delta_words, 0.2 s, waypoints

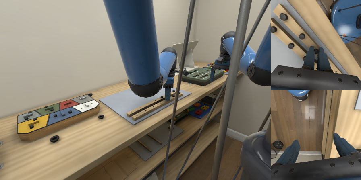R 472 276 731, 0 100 0, -78 0 62, 94. L 153 326 669, 0 100 0, -19 0 -98, 13. Base. Camera 364, -2 38 93, 100 6 0

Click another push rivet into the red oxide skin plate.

R right 0 L right 0 close 13 B500500500
